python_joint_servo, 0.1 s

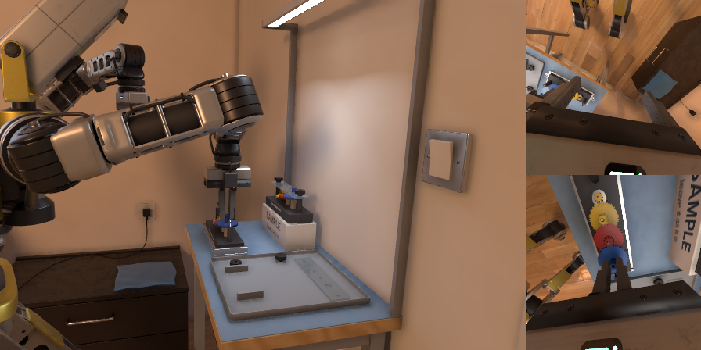R joints 110 22 -113 93 -72 75 -6, 457 -74 888, 0 0 -100, 94 -34 0, 11. L joints 129 44 -90 121 -52 98 -100, 292 137 1063, 0 0 -100, 0 100 0, 110. Torso joints 322. Base. Camera -40 -886 1168, 59 79 -18, 80 -59 3
right.servo_j([1.919, 0.390, -1.967, 1.619, -1.253, 1.310, -0.100])
right.gripper.move(0.011)
left.servo_j([2.257, 0.763, -1.575, 2.112, -0.899, 1.708, -1.744])
left.gripper.move(0.110)
torso.move(0.322)
base.move(0.000, 0.000, 0.000)

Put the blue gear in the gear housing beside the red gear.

right.servo_j([1.917, 0.390, -1.968, 1.619, -1.254, 1.308, -0.100])
right.gripper.move(0.026)
